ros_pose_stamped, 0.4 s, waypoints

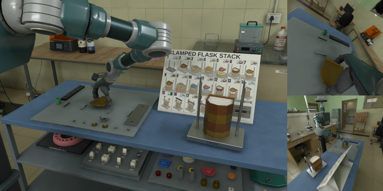R 505 -49 885, 1 1 -100, 44 90 1, 82, tips 15 -3 124, 24 92 125, 7 96 125, -10 42 56, -22 42 51. Base. Camera -450 -585 1397, 86 29 -41, 31 -95 -2
pose: {position: {x: 0.5049, y: -0.0488, z: 0.8849}, orientation: {x: 0.225, y: 0.974, z: 0.004, w: 0.003}}
gripper: {position: 0.0820}
thumb: {thumb_x: 0.0152, thumb_y: -0.0030, thumb_z: 0.1244}
index: {index_x: 0.0240, index_y: 0.0922, index_z: 0.1255}
middle: {middle_x: 0.0068, middle_y: 0.0959, middle_z: 0.1253}
ring: {ring_x: -0.0097, ring_y: 0.0421, ring_z: 0.0559}
little: {little_x: -0.0220, little_y: 0.0418, little_z: 0.0505}
base: {forward: 0.0000, left: 0.0000, turn_left: 0.000}

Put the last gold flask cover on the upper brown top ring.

pose: {position: {x: 0.5048, y: -0.0501, z: 0.9088}, orientation: {x: 0.227, y: 0.974, z: 0.001, w: 0.003}}
gripper: {position: 0.0672}
thumb: {thumb_x: 0.0170, thumb_y: 0.0371, thumb_z: 0.1221}
index: {index_x: 0.0230, index_y: 0.0724, index_z: 0.1254}
middle: {middle_x: 0.0064, middle_y: 0.0754, middle_z: 0.1237}
ring: {ring_x: -0.0098, ring_y: 0.0419, ring_z: 0.0560}
little: {little_x: -0.0214, little_y: 0.0410, little_z: 0.0509}
